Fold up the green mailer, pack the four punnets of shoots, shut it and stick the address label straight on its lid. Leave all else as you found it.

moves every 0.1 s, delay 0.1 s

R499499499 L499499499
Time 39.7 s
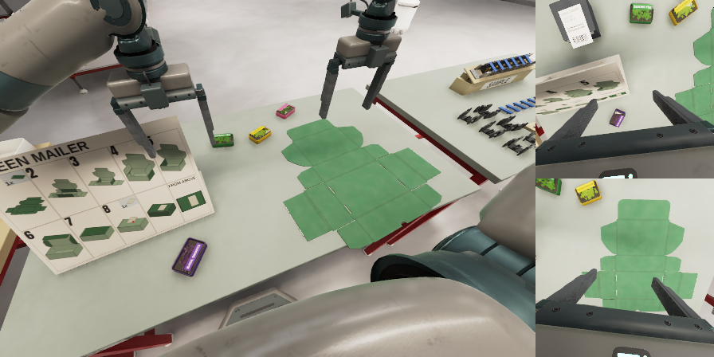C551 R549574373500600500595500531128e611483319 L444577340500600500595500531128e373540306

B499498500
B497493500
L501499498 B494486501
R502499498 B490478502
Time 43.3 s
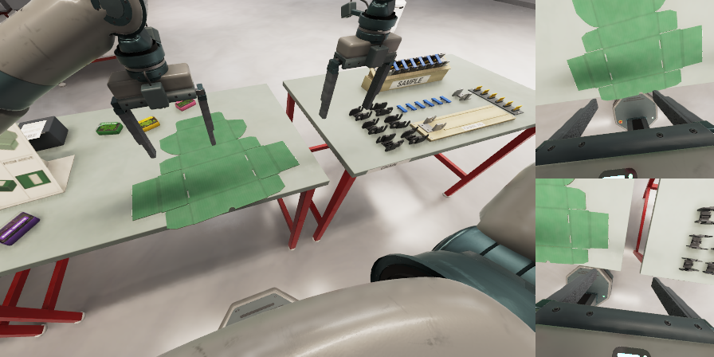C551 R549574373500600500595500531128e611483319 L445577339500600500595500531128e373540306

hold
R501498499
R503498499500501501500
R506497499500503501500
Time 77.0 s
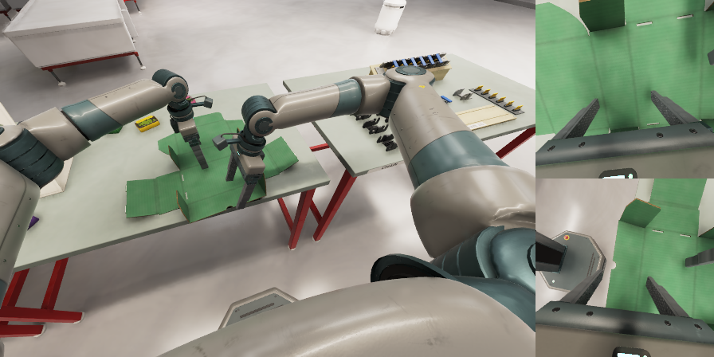C551 R467623336466593485461500592102e573555361 L431628382503600502539500408120e382557310

R456518484497500509500 L493510496
R467512491 L499514498e505504503
R478505498499500503495 L501516499e506507503
R487497501 L501512499
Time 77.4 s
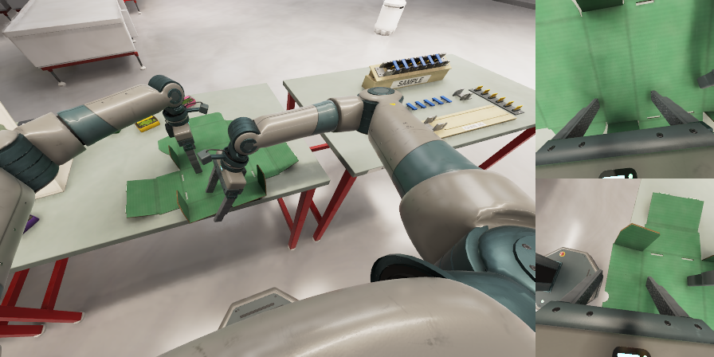C551 R450630330455587481461500592102e563566361 L427631381500600500539500408120e380558309

R491492503500500501490
R495483505500500500500
R495475509500500500489
R494472512
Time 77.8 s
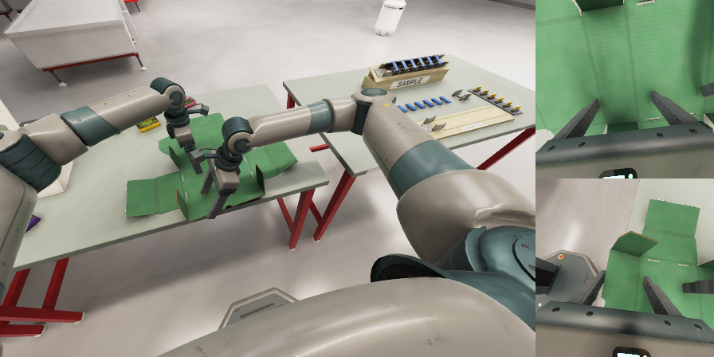C551 R447628331455587481460500592088e560566362 L426632382500600500539500408120e381559310

R493474516500501500483
R493480516
R492488517501501501478e496491501
R494496513501500501500e498494501
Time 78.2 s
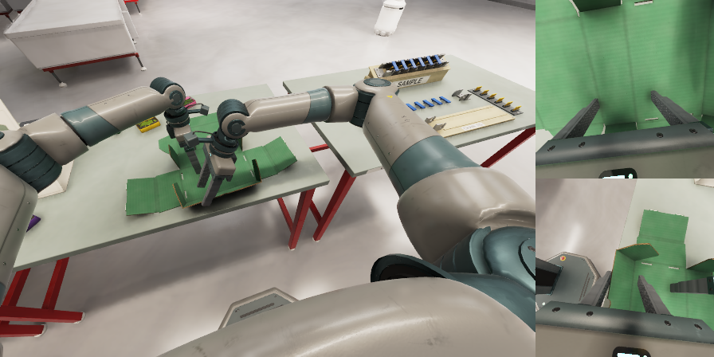C551 R445620335455587480461501592061e559560363 L426632382500600500539500408120e381559310

R496505510502500501480e498500500
R498507505
R500507501501500500487 L501510498
L501499498
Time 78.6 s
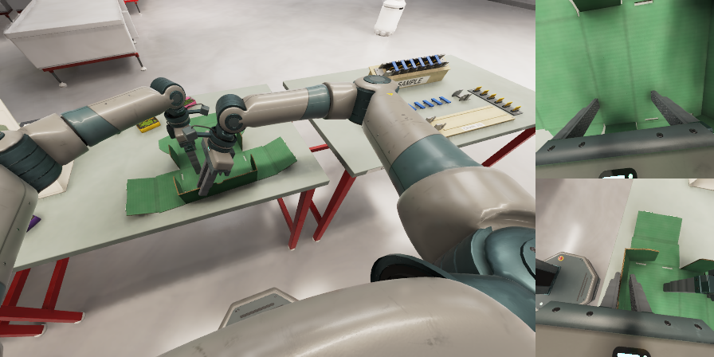C551 R444619338454587480461500592021e558559363 L426632382500600500539500408120e381559310

L498488497
L485480492
R501503499 L469475487
L457477483
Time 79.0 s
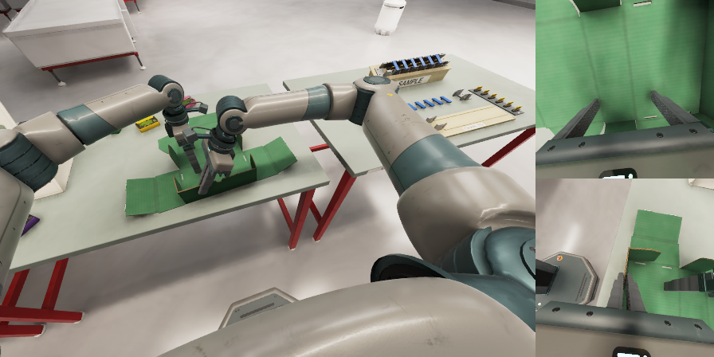C551 R444620337454587481461500592007e559559362 L425629380500600500539500408120e379557308

R500503499 L455480483
L469486489
L485493494
hold
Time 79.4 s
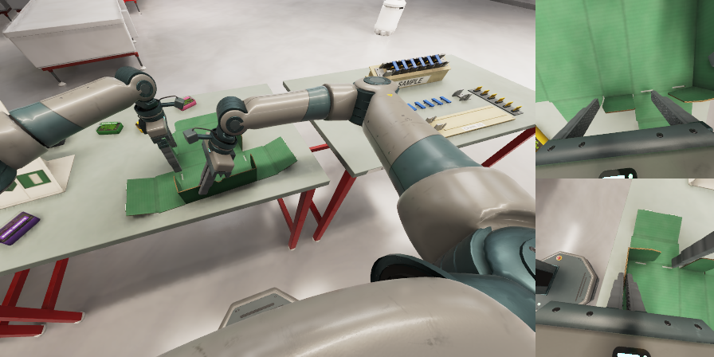C551 R444620338454587481461499592007e559560363 L411622375500600500539500408120e369554301

R501502499
hold
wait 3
L501500500
hold
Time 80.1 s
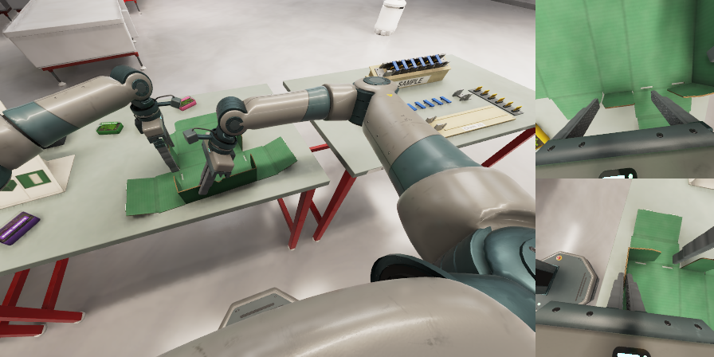C551 R444620338454587481461499592007e559560363 L410622375500600500539500408120e368554301

hold
hold
R500502502500501500500 L503499497
R499502505 L504499495500501500497e500497500
R498502506 L505498492500501500507
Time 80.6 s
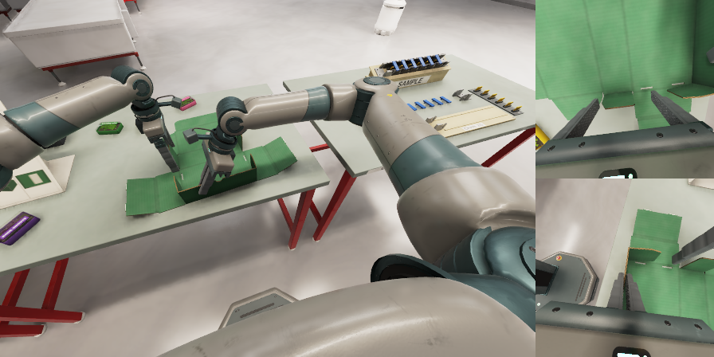C551 R444620338454587481461499592007e559560363 L411622375500600500539500408120e368554301

R498501504 L505497490500501500496
R499500503500500499495 L506494488
R499499502 L505490488500500500497
L506485486
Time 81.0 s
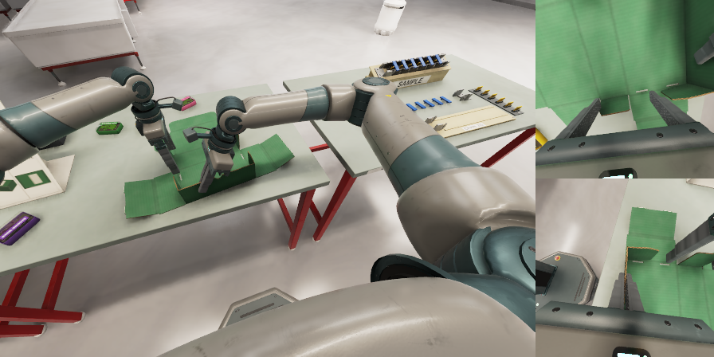C551 R443621340454587481461499592003e558560362 L412621371500600500538500407111e367553300

L507482483
L510482479
L511484475
R501499498 L513488472
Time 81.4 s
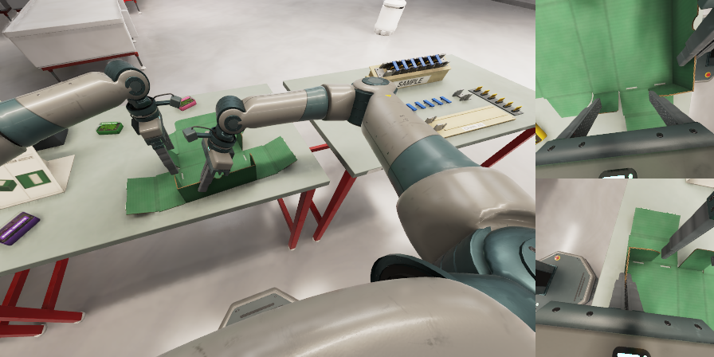C551 R443621340454587482461499592003e558560362 L415616366500600501538501408111e364550298

L513491471499500500503
R501499498 L513495471
R501499499 L513500471
R501500498 L512505476500500500495
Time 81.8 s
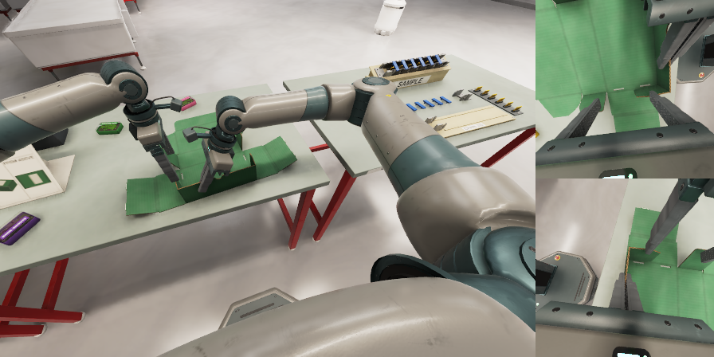C551 R443621340454587482461499592003e558560362 L419613356499600500538500408114e361549295

R501499498 L510509482500500500473
R500499498 L510511490e501504501
R501499497500500501500 L509511498
L509511499
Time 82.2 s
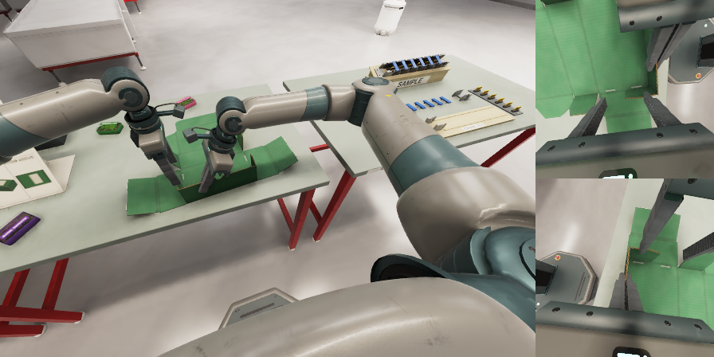C551 R444621340454587482462499592003e558560363 L422613351500600500538500408086e360550294

L506511499500500500500
hold
hold
hold
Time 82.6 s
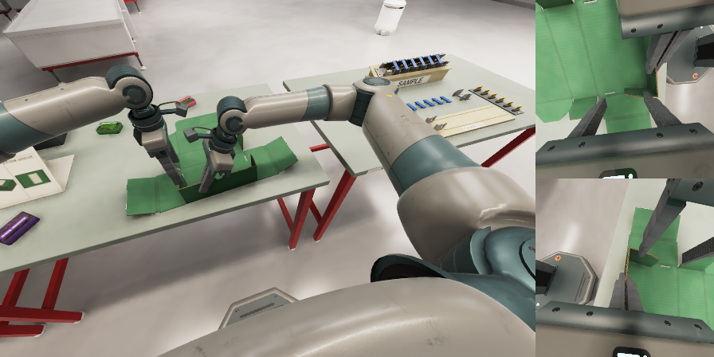C551 R444621339454587481462499592003e559560363 L424613351500600498537498407086e361549295

L492498502
L481489507502499501504
L465489516
L455497523502499500505
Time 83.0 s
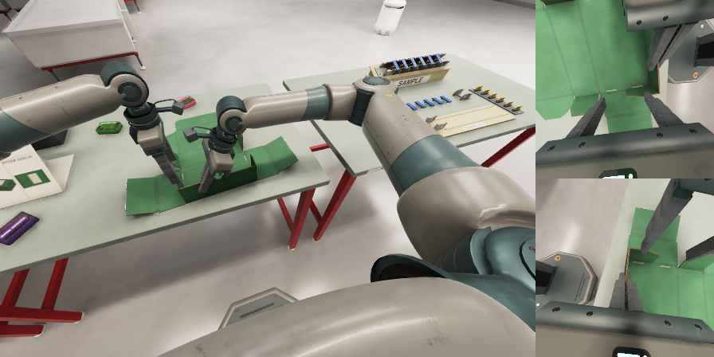C551 R443620339454587482462499592003e559560362 L420611352500600498538498407090e360548294

L456512527
L465523529501500500504
L489526531501500501500
L510524533501499501500
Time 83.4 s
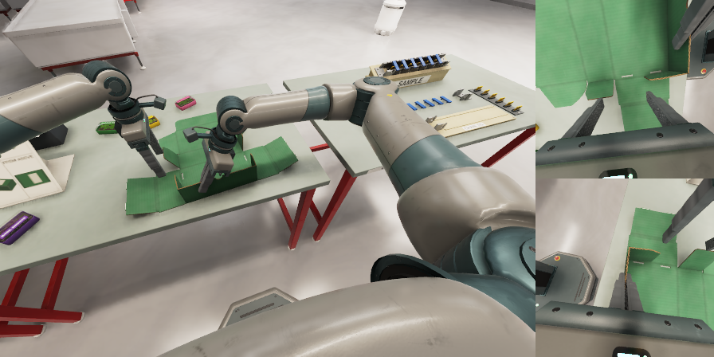C551 R444620340454587483463499593003e559560363 L406615362501600499538499408098e358550292

R501500495 L519520540501495501500
L516514543501491500504e535505531
L512507529500490500500
L510501511501491500504
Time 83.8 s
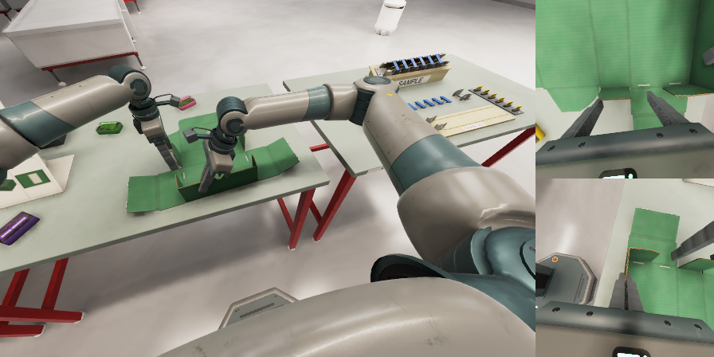C551 R443621339453587484464498593003e559560362 L410622375500600499545499411102e367553300

R501500498 L510499496
R501501499 L508498491501498500503
R501502501 L507498490
L507497491
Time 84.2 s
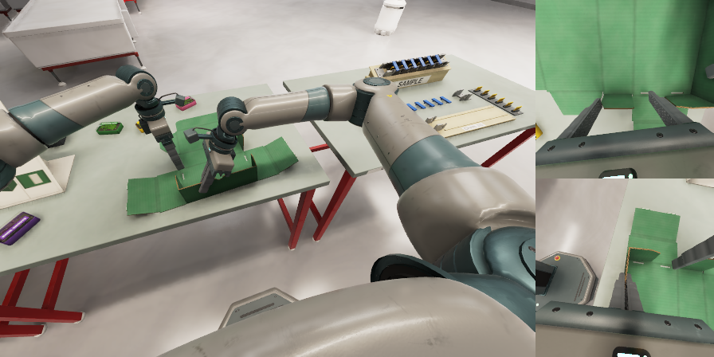C551 R444621340454587482462499592003e559560363 L413622375500600500551500414109e370553302

R500501502 L508495491
R499501503 L509493490
L508491488
L508490487498500499503
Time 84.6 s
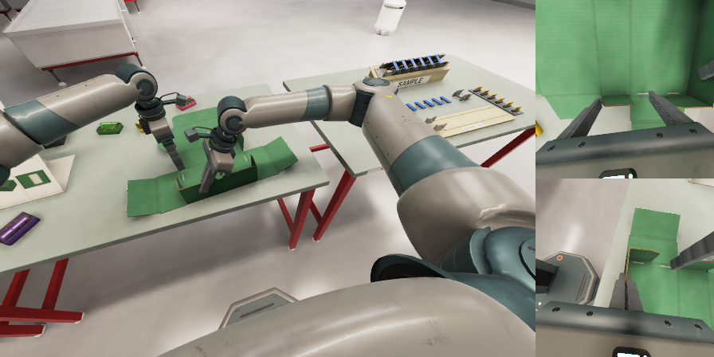C551 R444621339455587480461501592003e559561362 L415620373499600502551502414110e368553301

L507490485
L507491485498500499496
L505494488
hold
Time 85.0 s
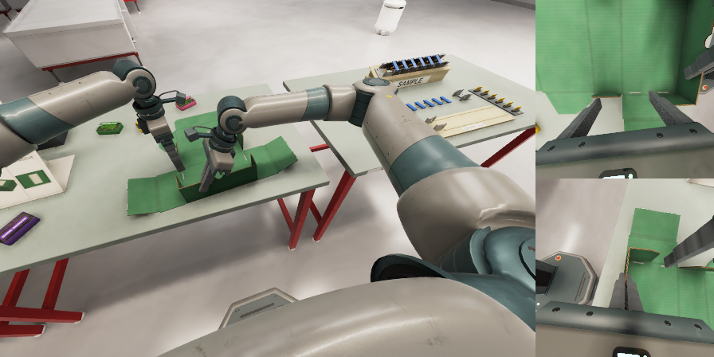C551 R444621340454587481461500592003e559561362 L417617369500600501551501414110e367551300

L501498498
L501499499
hold
hold
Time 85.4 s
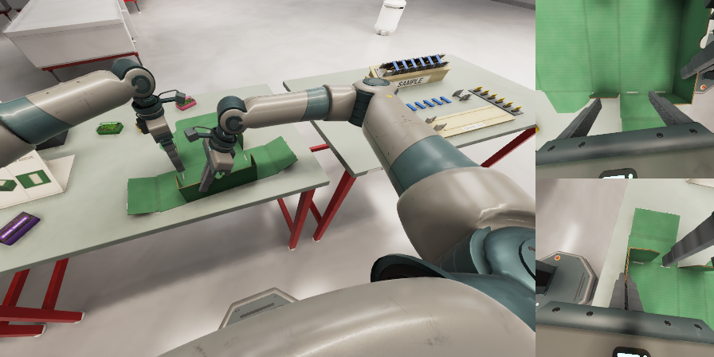C551 R443621340454587481461499592003e559561362 L417616368500600500551500414110e367551300

hold
R502501497 L489507509500504500500
R502501495 L478514518500507500500
R502500495 L475518524500509500500
L483514522501508500505
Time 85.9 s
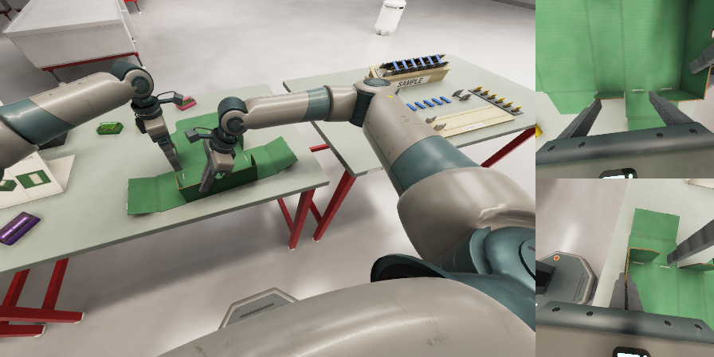C551 R444621340453587482462498592003e559561362 L413619372500600499546499411110e367552300

L493508514501507501500
L501503505501505501496
hold
hold
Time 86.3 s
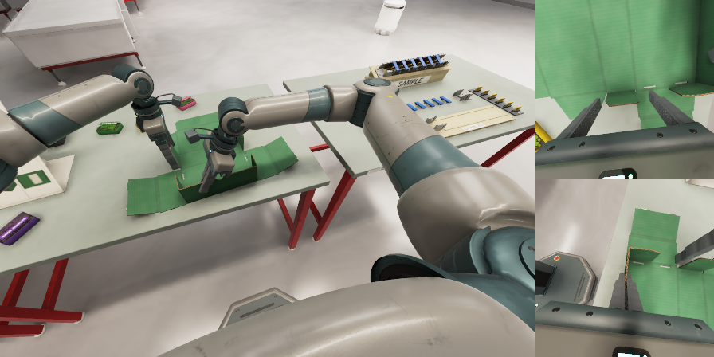C551 R444621339453587482462499592003e559561362 L410622377500600500539500408112e370554302

L501499498
hold
hold
hold
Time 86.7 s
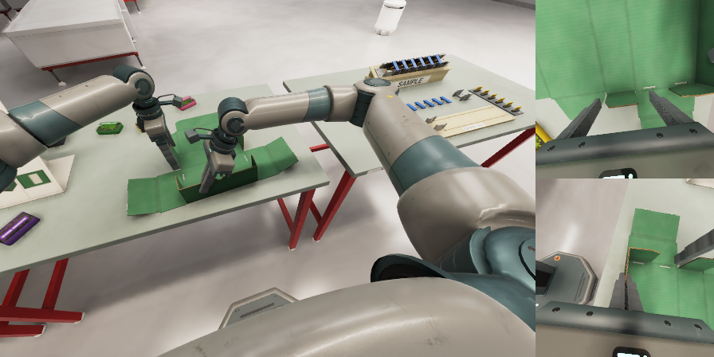C551 R444621339453587482462499592003e559561362 L411622377500600500539500408112e370554302

hold
R502500499 L504499496500501500500
R502500500 L507499492
L508498490
R501500501 L506497491
R500500502 L505496492e498496498
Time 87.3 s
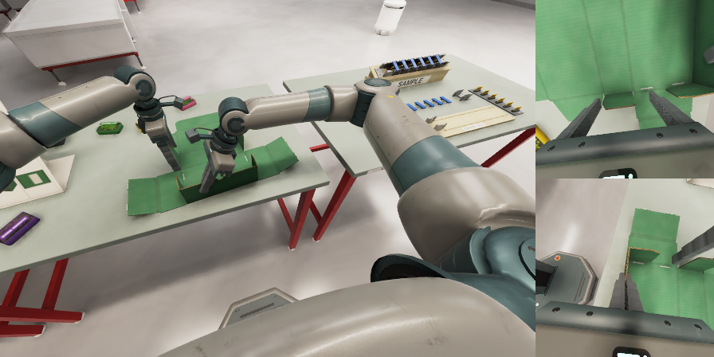C551 R444621339454587481461499592003e560561362 L412622375500600500538500407112e369554301

L504495492500500500503
R499500502 L504494491
L504493491499500500494
L504494492
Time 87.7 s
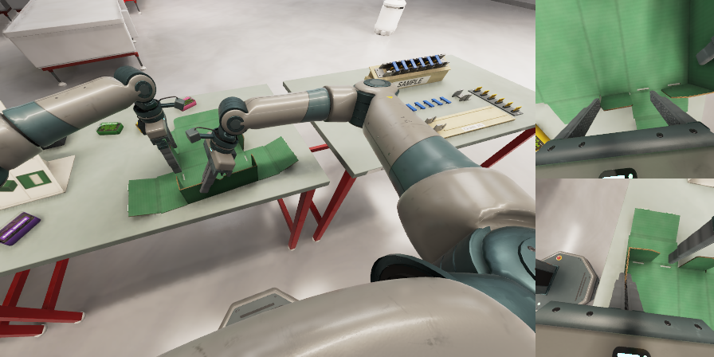C551 R444622340454587480461500592003e560561362 L413621373499600501538501408116e368553300

hold
hold
hold
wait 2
R499500503 L504496492
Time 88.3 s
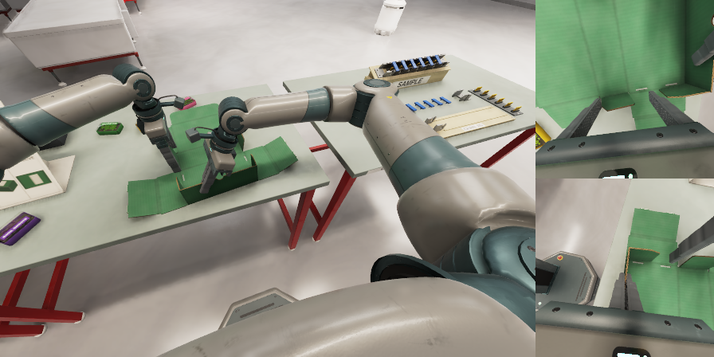C551 R444622339454587479460501592003e559561362 L414620372499600501538502408111e367552300

L506492488
L508489483
R499499503 L509489479
L511490476
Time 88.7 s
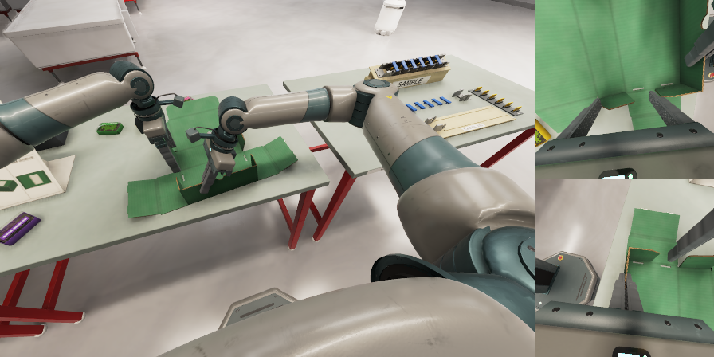C551 R444622339454586479460501592003e559561362 L415617369499600502538502408111e366551299

L512492474
L512494472
R500499502 L512497470
L512501469
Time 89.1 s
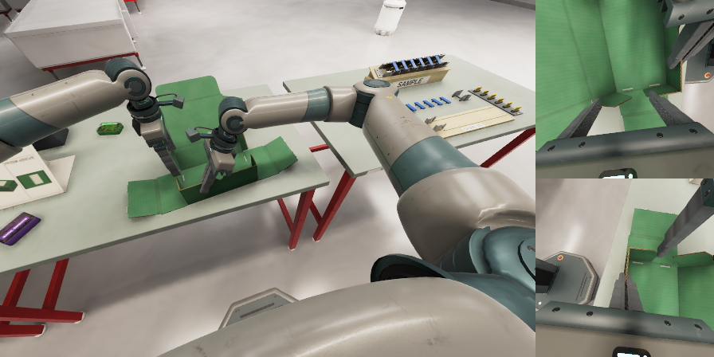C551 R444622340454587479460501592003e559561362 L419613362498600503538503408111e363549297

R500499501 L512505470497500498503
L510510475
R500499501 L509514481496500498477
L508515489496500499500
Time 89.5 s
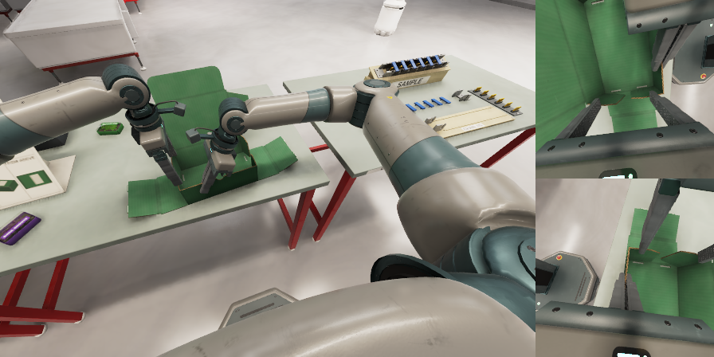C551 R444622340454587480460500592003e559561363 L422613353499600504538504408114e360550294

R501499501 L508515495e505505505
L507512499e505504505
hold
R500499501
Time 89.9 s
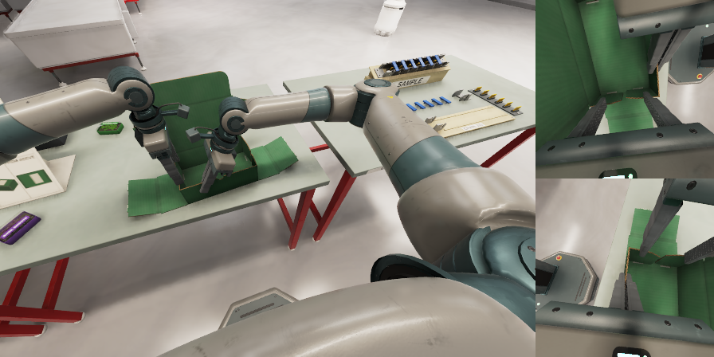C551 R444621340454587481461500592003e560561363 L424613352499600501538501407086e361549296

hold
hold
hold
hold
R500499501500501499515
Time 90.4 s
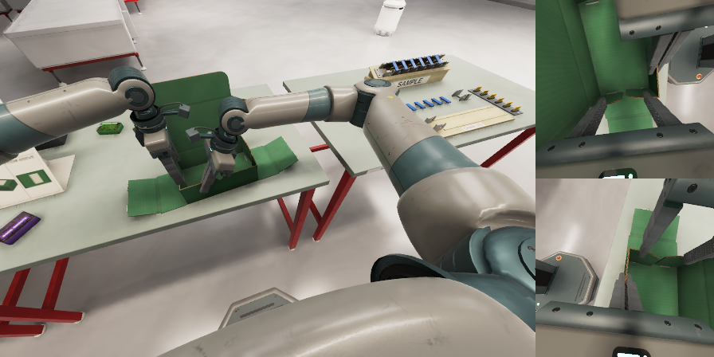C551 R444621340454586481461500592003e560561363 L424613352499600501538501407086e361549296

hold
hold
hold
R506490502
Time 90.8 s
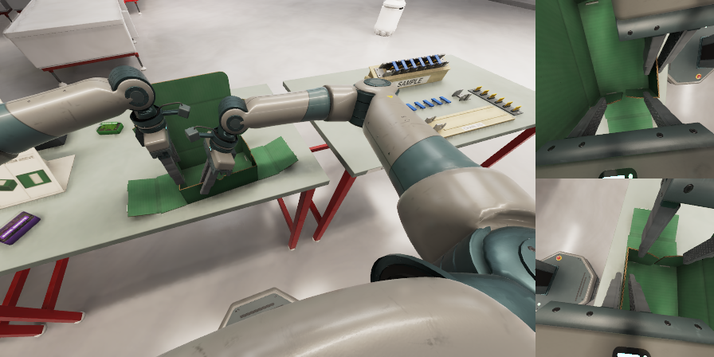C551 R444621340454587481461500592018e559561363 L424613352499600500538501407086e361549296

R515472506
R524456510
R529449512500501500500e529468499
R534457517498507498500e531469497
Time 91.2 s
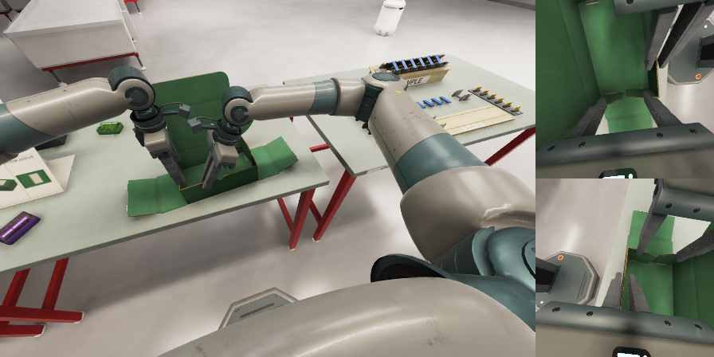C551 R448613342454587481462500592018e564556363 L425613352499600500538501407086e362549296

R540473525496516495500
R546489533493525492500
R549498537492530491500
R551502539491532490497
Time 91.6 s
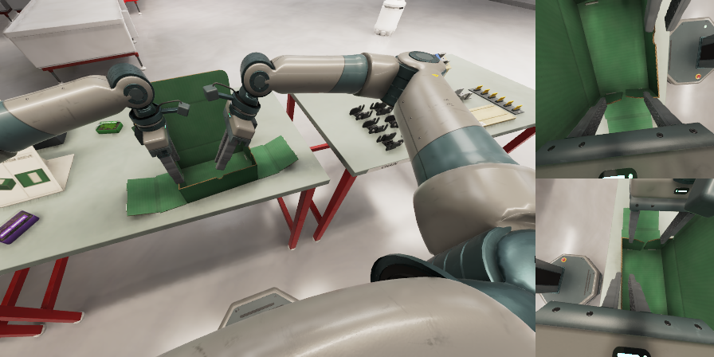C551 R462601350455588485477505597018e576546361 L424612352499600500538501407086e361548296

R552503539491532490507
R552503539491532489500e530490489
R552503538492532489500e528490489
R551503538492532489495e524489489 Le501504500
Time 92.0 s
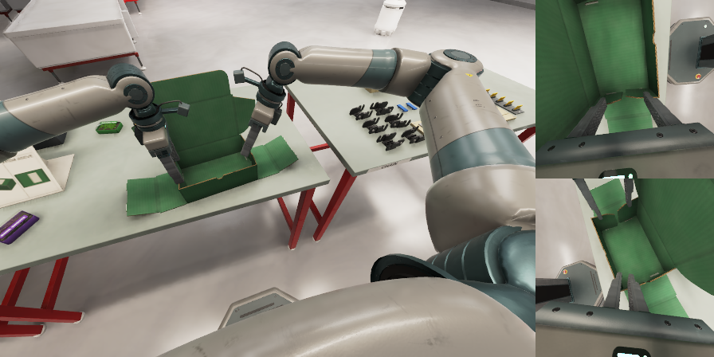C551 R480602364461592492517516597015e590544357 L424612352499600500538501407086e361549296

R552504538492532489500e522493490
R551508537492532490500e518494491
R549514535492530490500e516499492
R546522533493529491500
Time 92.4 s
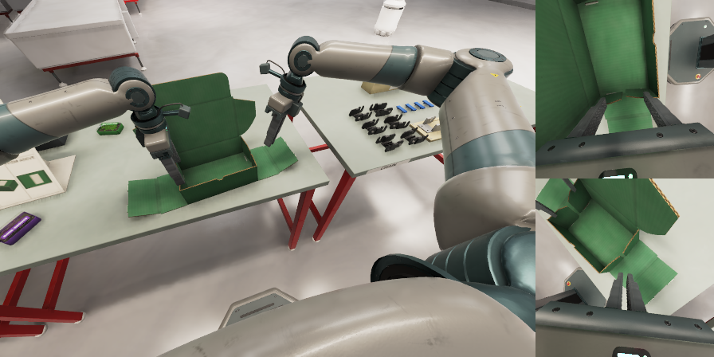C551 R498605377471595495555521581009e598542353 L424614352499600500538500407086e361549296

R543530531493527491500
R542535530494526491491
R542538529494525491500
R534531523495521493500
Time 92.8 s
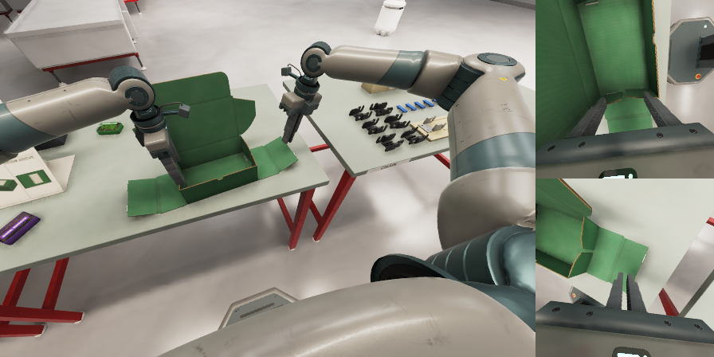C551 R514614388479598494581520555000e602544351 L424613352499600500538500407086e361549296

R520519513
hold
R500500501501501499500
hold
